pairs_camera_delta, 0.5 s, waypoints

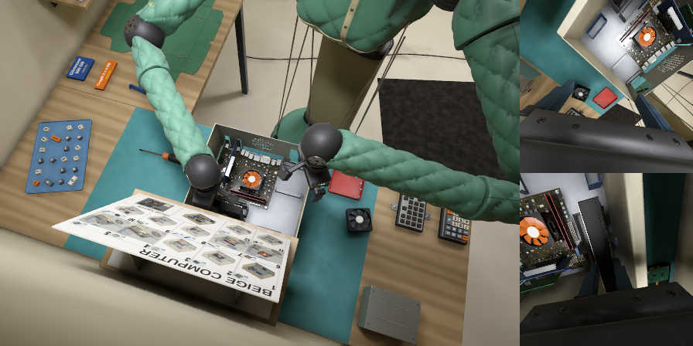R -149 90 1013, -2 45 89, -30 85 -44, 26. L 131 14 879, 0 36 93, -25 -90 35, 110. Base. Camera 1138, -1 -36 -93

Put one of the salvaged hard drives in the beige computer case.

R: position x=-1 y=+8 z=+12 rotation rx=+0.4 ry=-0.4 rz=-0.3 grip=-26 | L: position x=+0 y=+0 z=+0 | base forward=+0 left=+0 turn_left=+0.0
